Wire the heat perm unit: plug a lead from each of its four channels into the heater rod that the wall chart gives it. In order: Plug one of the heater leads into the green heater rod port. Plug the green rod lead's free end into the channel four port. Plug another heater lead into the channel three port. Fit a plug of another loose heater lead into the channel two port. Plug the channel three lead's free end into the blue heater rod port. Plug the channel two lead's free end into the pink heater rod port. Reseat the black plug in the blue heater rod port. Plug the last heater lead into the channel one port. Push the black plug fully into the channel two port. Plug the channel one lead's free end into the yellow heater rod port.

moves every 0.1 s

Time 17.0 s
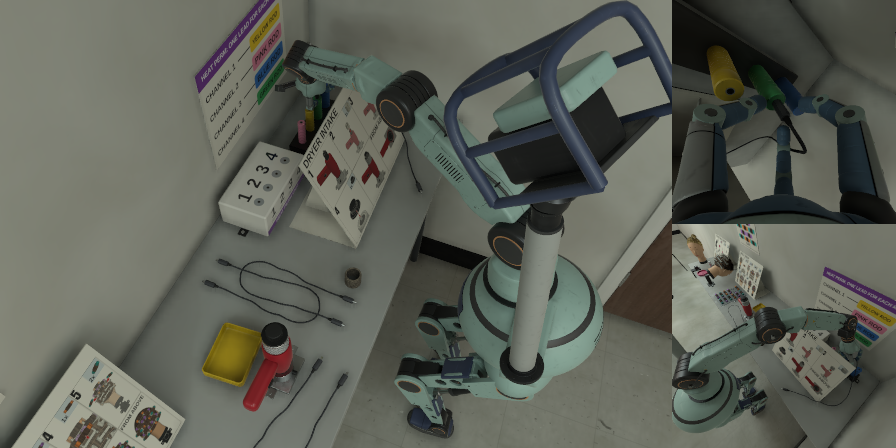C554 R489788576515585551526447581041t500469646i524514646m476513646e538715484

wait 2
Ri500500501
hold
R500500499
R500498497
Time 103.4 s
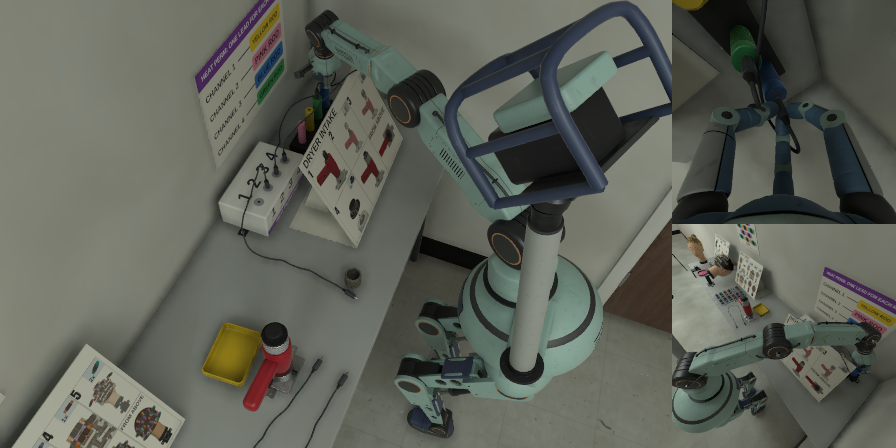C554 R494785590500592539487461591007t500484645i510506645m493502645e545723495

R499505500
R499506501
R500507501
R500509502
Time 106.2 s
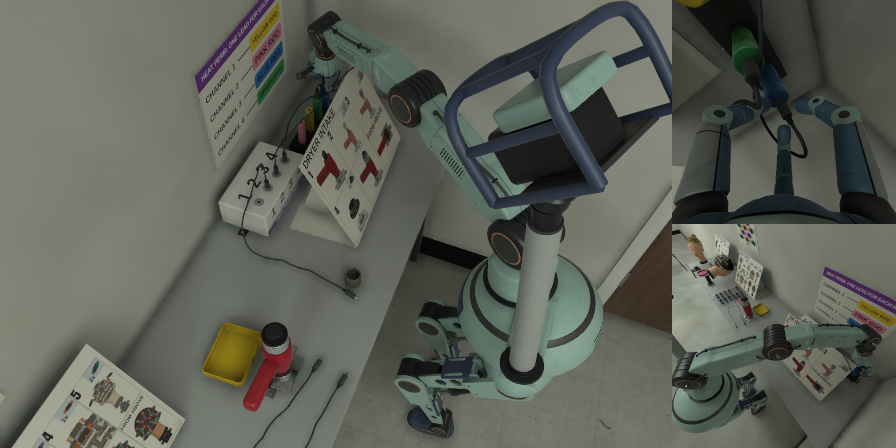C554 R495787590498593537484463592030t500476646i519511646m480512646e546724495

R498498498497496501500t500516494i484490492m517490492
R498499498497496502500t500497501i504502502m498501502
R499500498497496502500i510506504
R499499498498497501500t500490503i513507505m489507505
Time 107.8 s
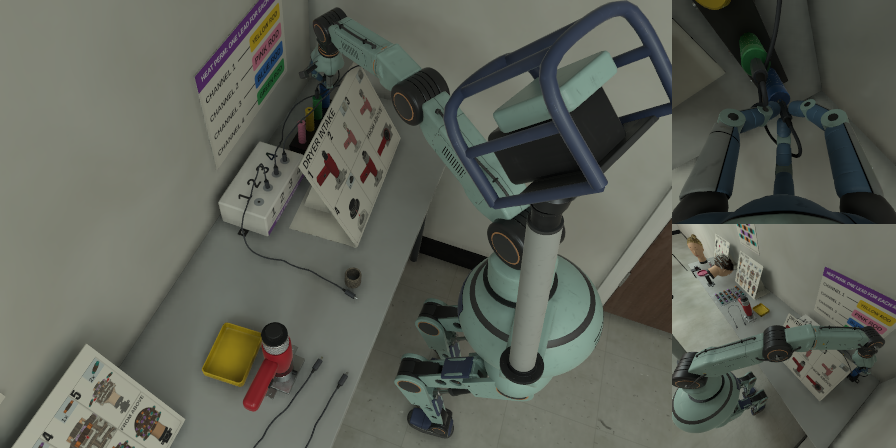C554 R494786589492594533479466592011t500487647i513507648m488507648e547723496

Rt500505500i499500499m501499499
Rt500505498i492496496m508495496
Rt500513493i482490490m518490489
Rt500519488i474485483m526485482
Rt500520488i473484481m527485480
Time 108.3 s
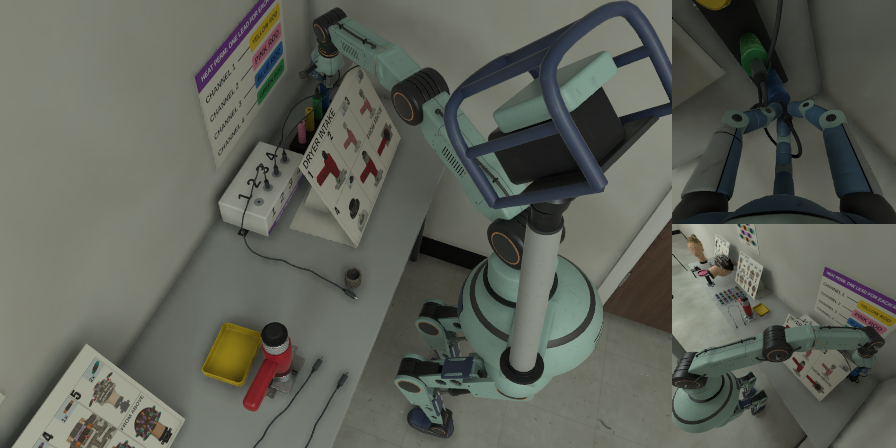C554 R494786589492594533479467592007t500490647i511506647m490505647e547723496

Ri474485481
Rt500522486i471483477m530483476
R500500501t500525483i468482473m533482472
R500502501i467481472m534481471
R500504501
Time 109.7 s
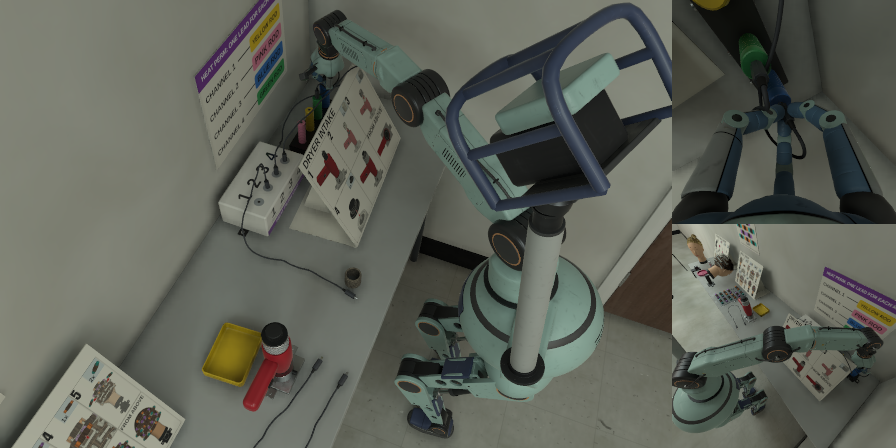C554 R494788589492594533479466592005t500492645i511507647m490506647e547724497

hold
hold
R500510501
R500506500i466479471m534480470
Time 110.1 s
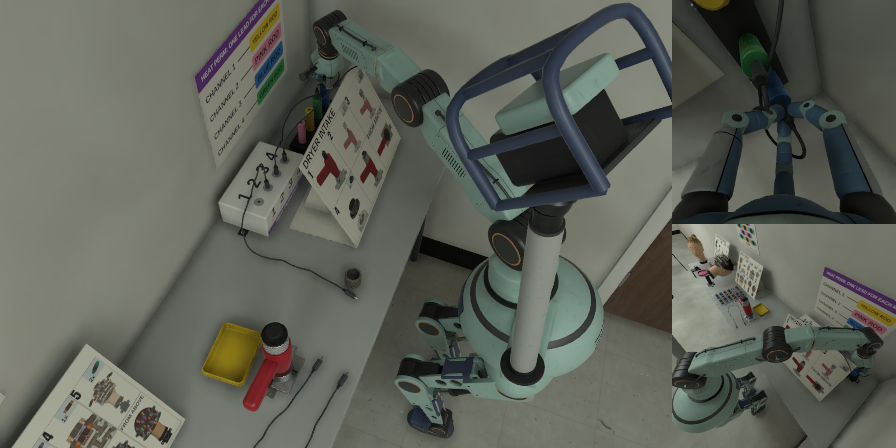C554 R494788589492594533479466592005t500492645i511507647m490506647e547724497

R500504499
R500504498t500524484
R500507499
R500510500
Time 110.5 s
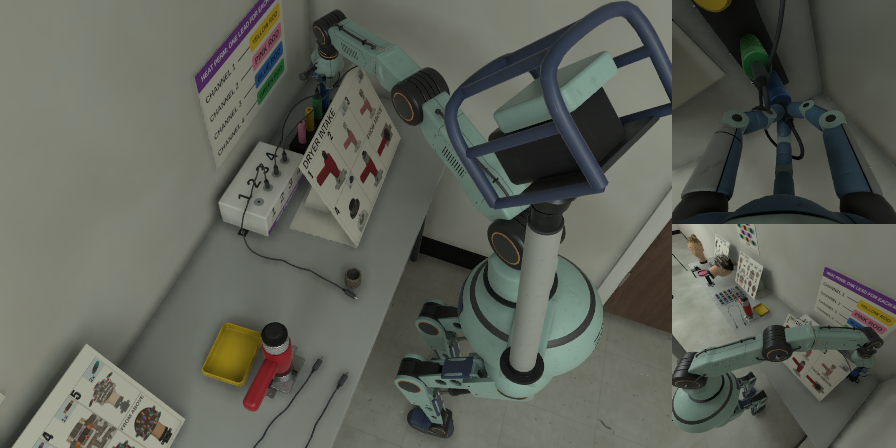C554 R494787589492594533479466592005t500492645i511507647m490506647e547723496

R500512500
R500513500
R500513501
R500514501
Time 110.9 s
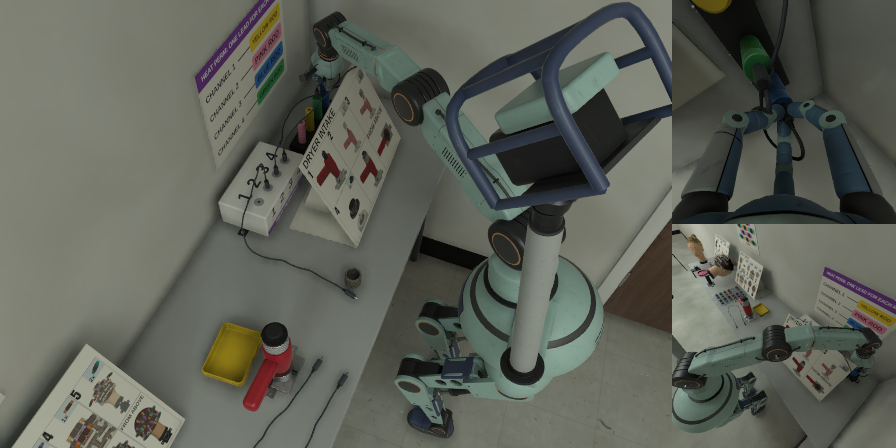C554 R494789588492594533479466592005t500492645i511507647m490506647e547724496

hold
hold
R499515502
R499515503
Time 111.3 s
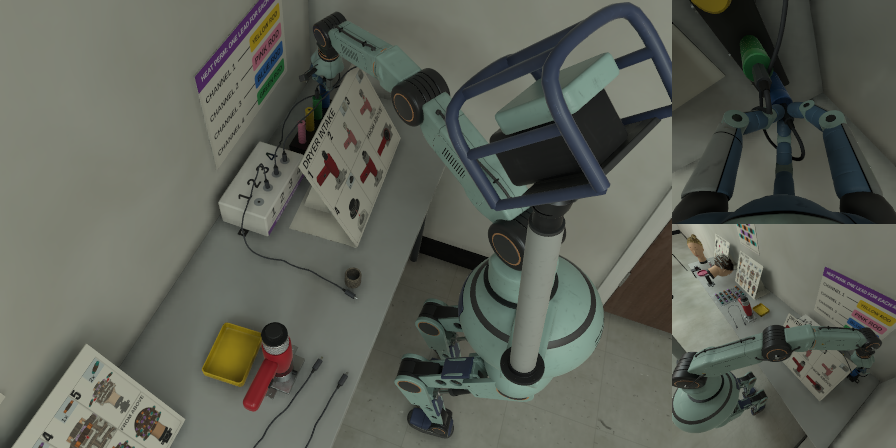C554 R494789588492594534479465592005t500492645i511507647m490506647e547724496

R500510502
R500504502
R500500501
R500497500
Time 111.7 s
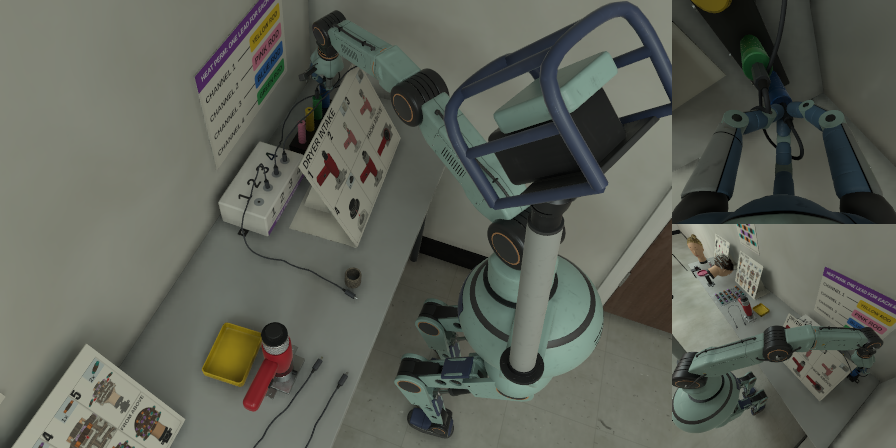C554 R494788588493594533479467592005t500491645i511506647m490505647e547724496

R500497500
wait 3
R500497500
R500495500
hold
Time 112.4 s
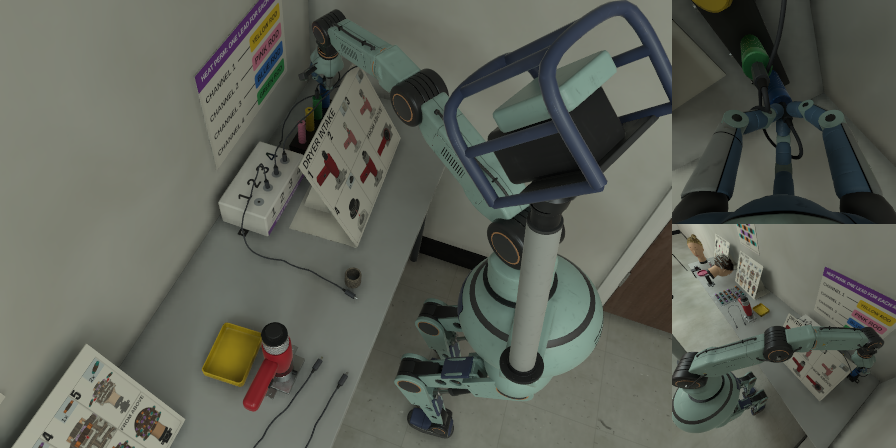C554 R494788589493594532479467592006t500491646i511506647m490505647e547724497

hold
R501496499
hold
hold
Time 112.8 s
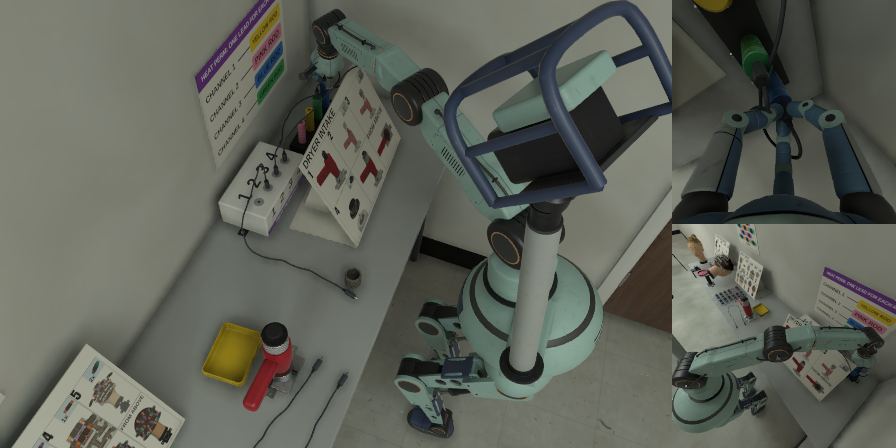C554 R494788589493594532479467592006t500491646i511506647m490505647e547724496

hold
Rt500520487i471484477m529484477
R500497500t500503496i489494491m510495491
Rt500486500i508505498m491506498
Rt500482501i513509500m486510500
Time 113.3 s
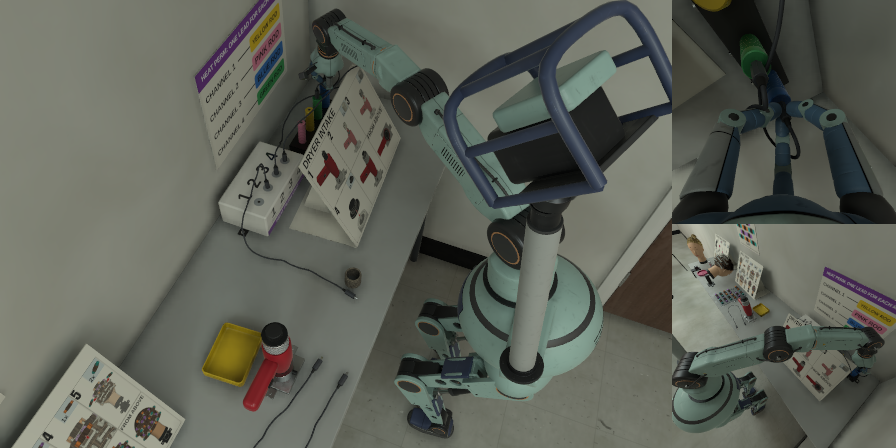C554 R494787589493594532479467592010t500487645i512505646m488504646e547724497

Rt500482501i515511501m484512501
Rt500490501i511507501m486510501
Ri504502500m490507500
Rm493505500
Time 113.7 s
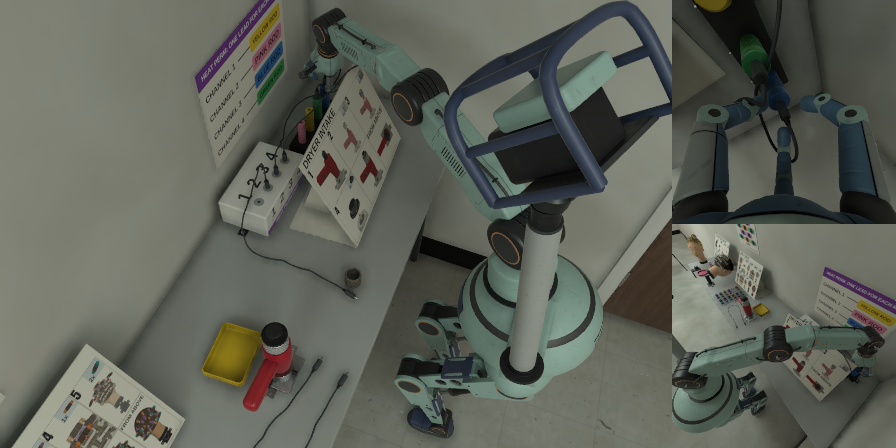C554 R494787589493594532479467592043t500471646i525515646m474515646e547724496

Rt500501500i497498500m500501500
Rt500509497i489493496m512493496
R501499499t500517494i480488491m523487491
R501497499t500518492i478487488m524486489
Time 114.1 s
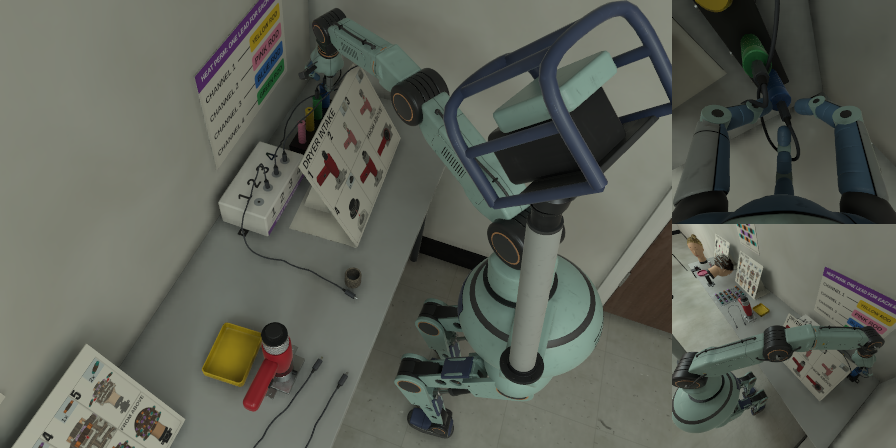C554 R494787588493594532479467592024t500479644i516509643m482511643e547723496

R500492498t500493503i508505504m494503504
R501489497i516510507m485508507
R501482495i519513508m482511508
R501477495i508505502m490506503
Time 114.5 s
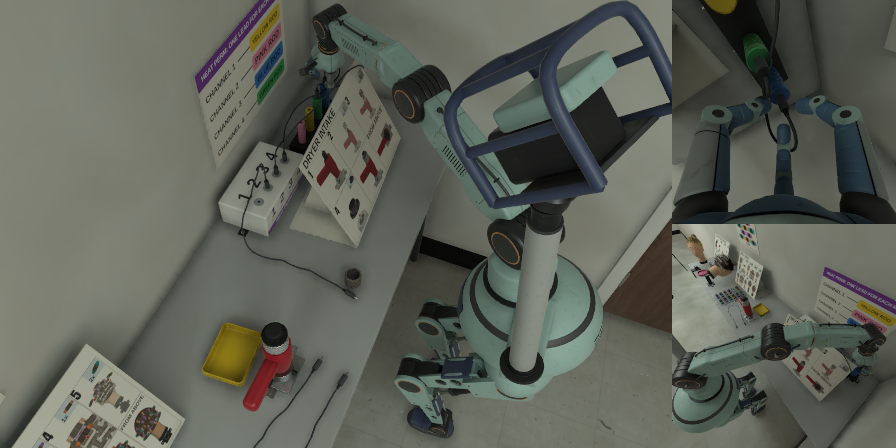C554 R494782587493594532479467592036t500474646i523513647m477512646e548720495

R501477496i501501500m494504501
R501481497m500501500
R501488498m502499500
R500495500
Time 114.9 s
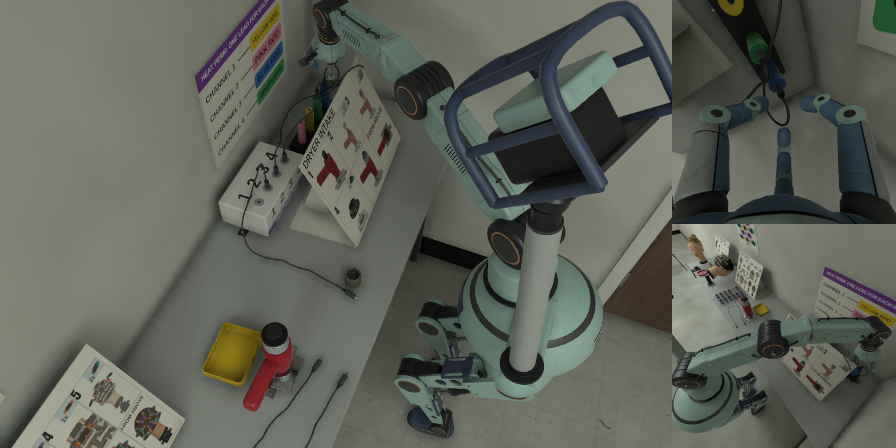C554 R495773586493594532479467592042t500472647i525515647m473515647e548717494

Rm502499499
hold
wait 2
R500501500
R500503500
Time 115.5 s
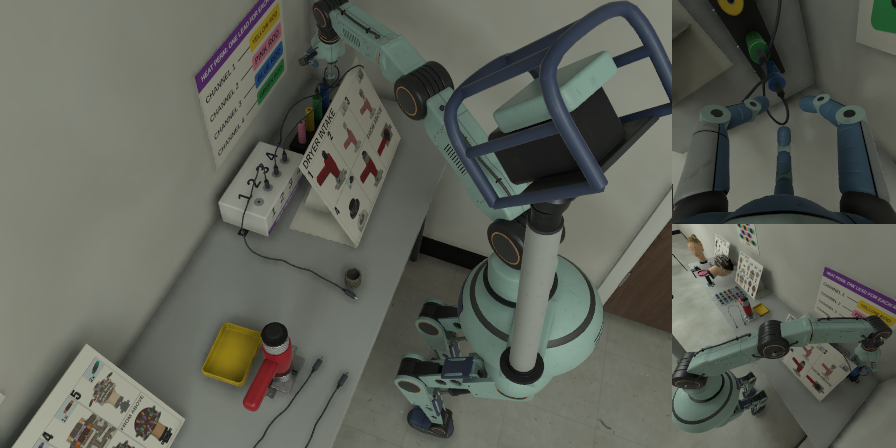C554 R495773586493594532479467592040t500472647i525514647m475514646e548717494

hold
hold
hold
R497490493499498500500t500505500i496497500m504498500
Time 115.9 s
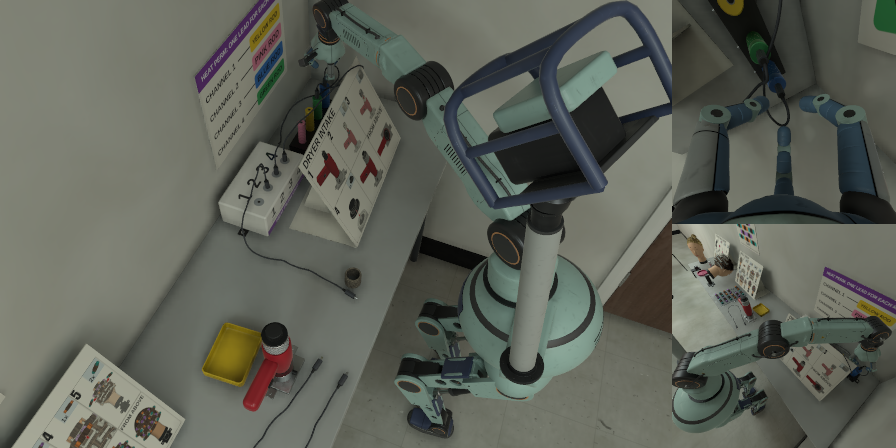C554 R495774586493594532479467592040t500472647i524514647m475514646e548717494

R492480484498495500500
R485477467497495499500i496497500
R478480453496496499500t500503499i497498499m502498499
R475484445496497498500t500507497i491495496m508495497
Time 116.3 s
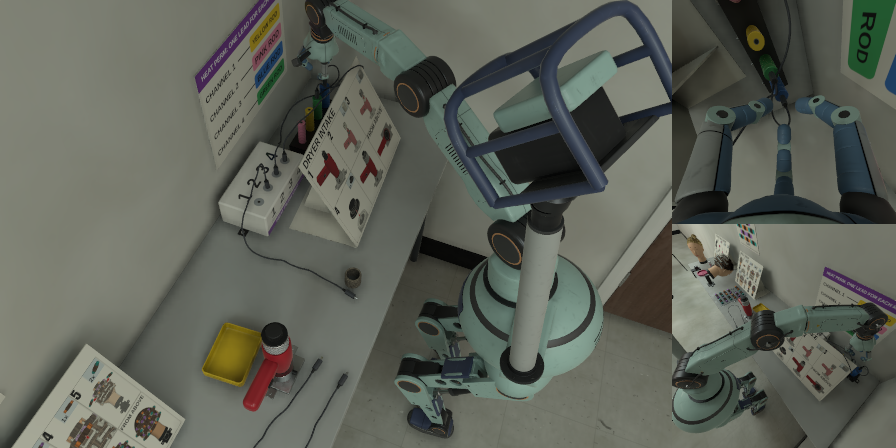C554 R488765573491596528473471592031t500477647i520511647m479512646e547708487

R476487443495498498500t500500499i499500500m501499500
R478488443495498498500t500498501i501501501m500500501
R478489442494497498500
R479489442494497498500
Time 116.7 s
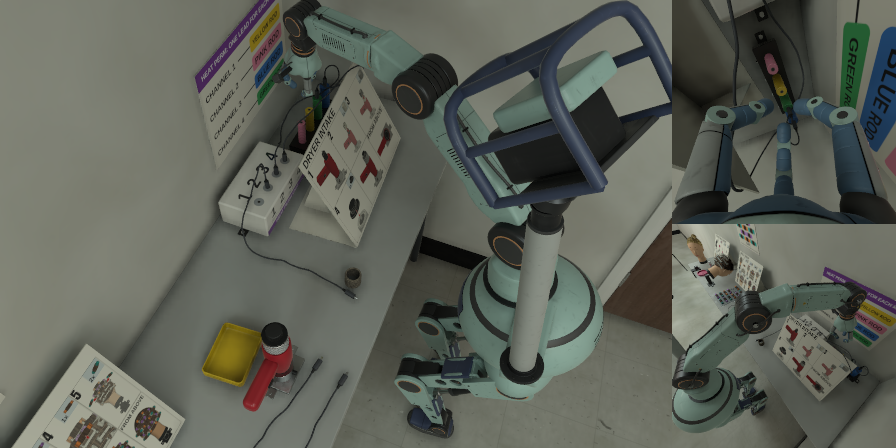C554 R478760547493597521468478592028t500477647i519511646m481511646e544697474

R481489442493496498500
R482489442493495498500
R483490442494494498500
R484492440494492497500
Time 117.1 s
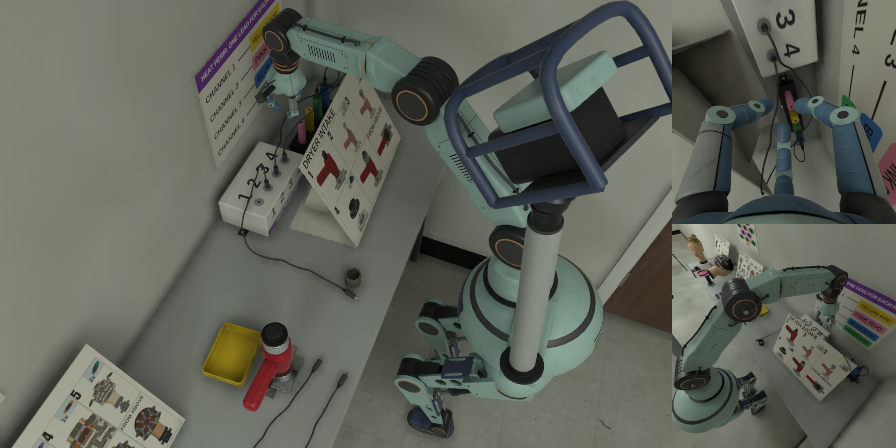C554 R470756522495599512461487591029t500477647i519511646m481511646e543691463

R484495440494490497500
R484500440495488498500
R485505440496487499500
R487511441498484499500
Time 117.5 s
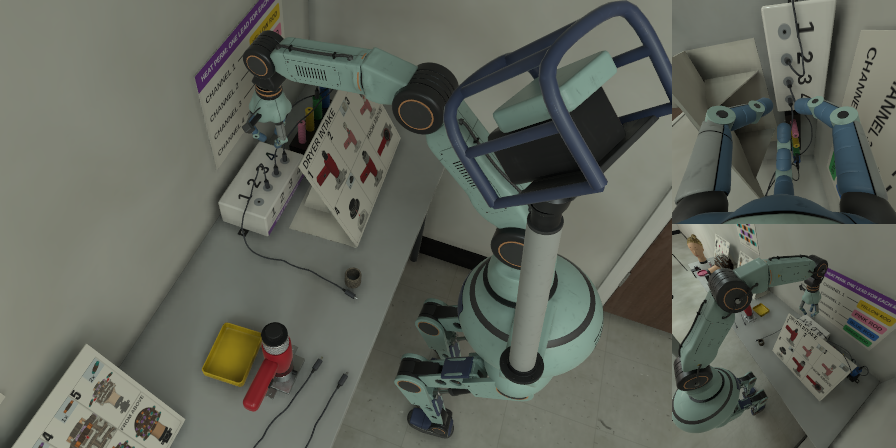C554 R463755495497600505446494584029t500477647i519511646m481511646e542687453

R490518442499480499500
R496526444499475500500
R503532448500470501500
R512536452500465501500
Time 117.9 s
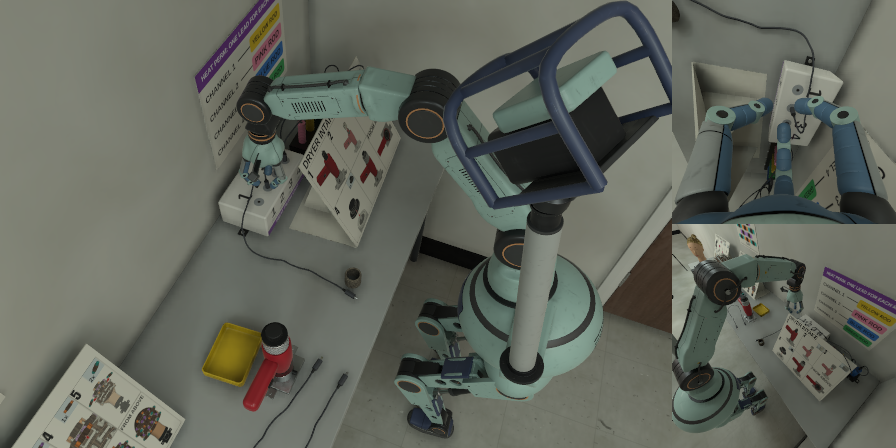C554 R460766471496600504419494558029t500477647i519511647m481511646e543683444

R521538457499463500500
R528540461499461499500
R532540465500460499500
R534539469500459499500
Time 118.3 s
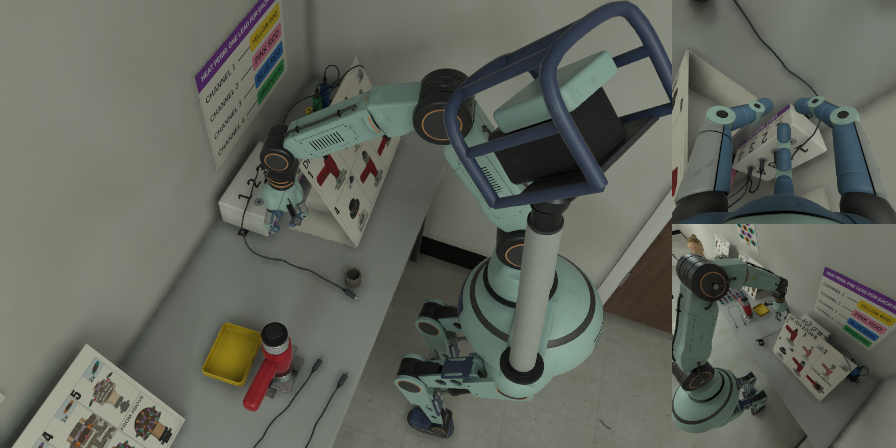C554 R471784453495600501400495504029t500477647i519511647m481511646e548678439

R537540471500459498500
R538541473500459497500
R537541474500460498500
R531537480500466498500
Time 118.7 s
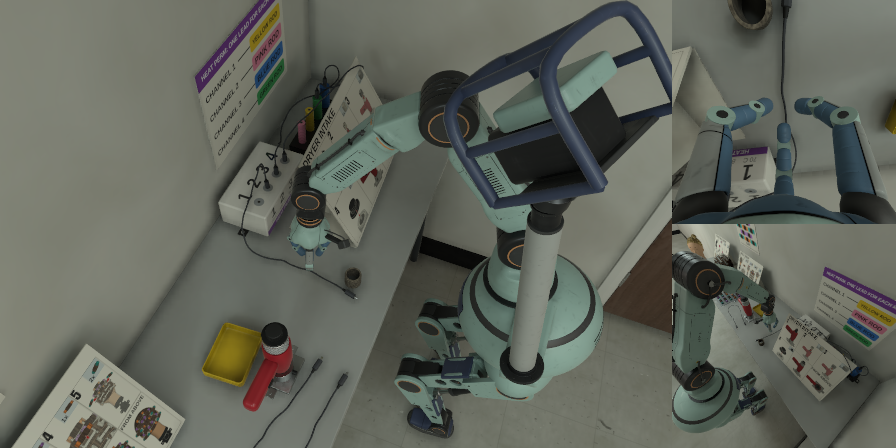C554 R485800442498600499413497451029t500477647i519511647m481511646e549677436

R524532485501473498500
R516526490501481499500
R509521494501488499500
R504515498500494499500
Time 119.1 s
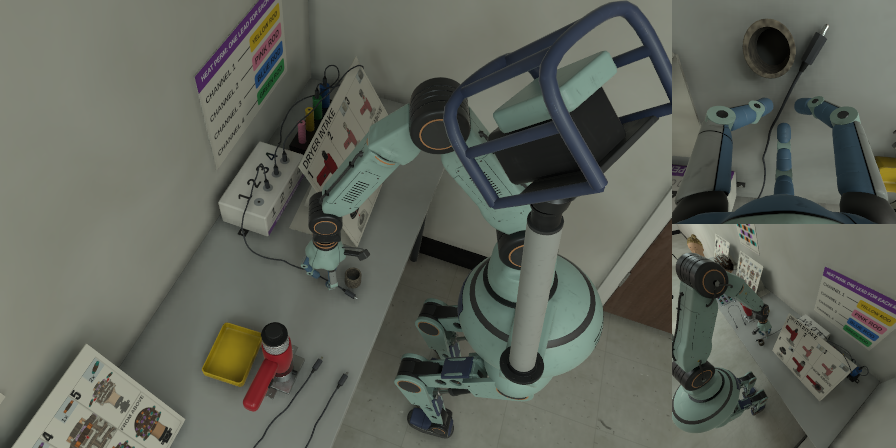C554 R495814436500600500437500422029t500477647i519511647m481511646e544680435

R501511500
R500507500
R500505500
hold
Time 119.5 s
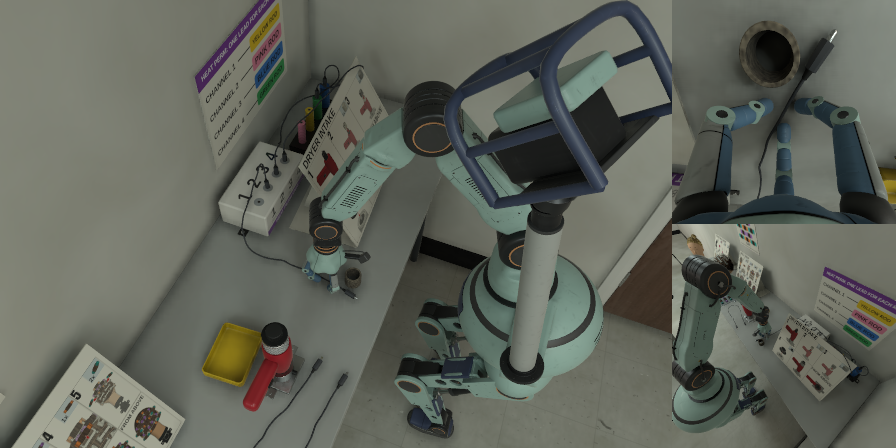C554 R495817436500600500439500421029t500477647i519511646m481511646e542682435

hold
Rt500505500i496498500m504498500
hold
hold
Rt500505500i496497500m504498500
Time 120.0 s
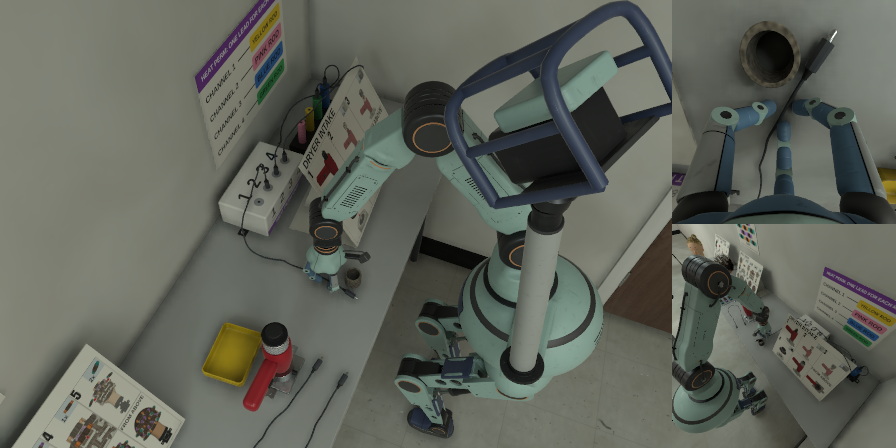C554 R495817436500600500439500421021t500481646i516510646m484509646e542682435

Rm504498500
Rt500504500i496498500
Rt500504500i496498500m504498500
Rt500504500i496498500m504498500
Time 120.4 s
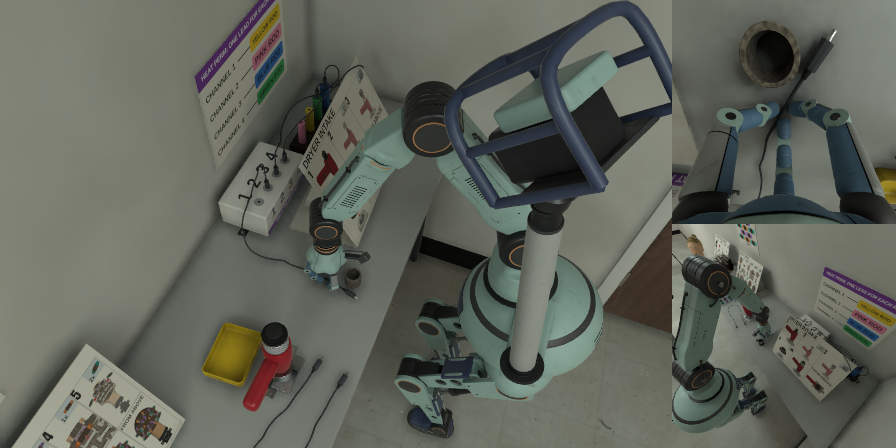C554 R495817436500600500439500421013t500486646i513507646m487507646e542682435

Rt500504500i496498500
Rt500504500i496498500m504498500
Rt500504500i496498500m504498500
Rt500504500i496498500
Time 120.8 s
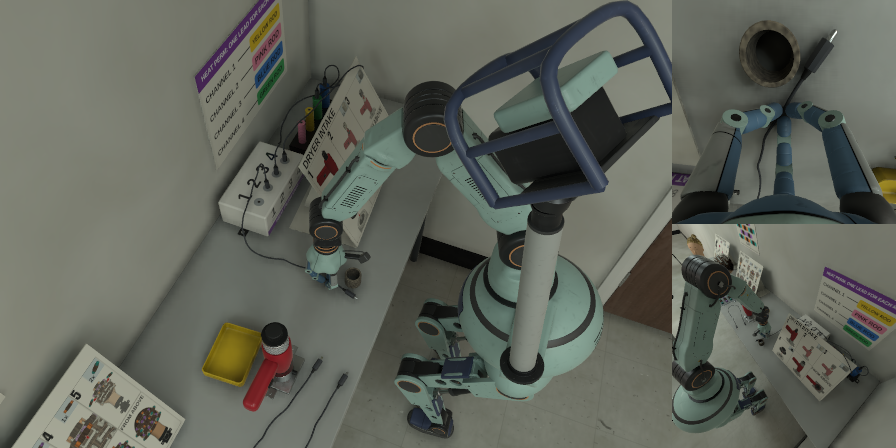C554 R495817436500600500439500421006t500489647i509506647m490506647e542682435

Rt500505500i496497500m504497500
Rt500506500i495497500m505497500
Rt500506499i494496499
Rt500502499i493496499m507496499
